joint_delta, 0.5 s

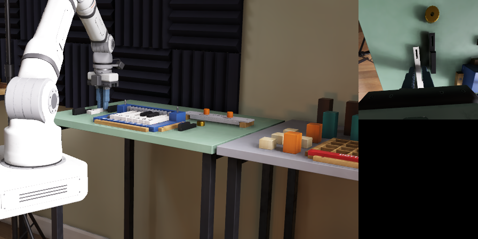R joints -39 36 89 0 55 25, 518 370 801, -1 -1 -100, 25 -97 1, 17. Torso joints 337. Base. Camera -552 -1255 1119, 65 73 -18, 75 -66 3

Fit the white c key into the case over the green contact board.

R500504502500494495491
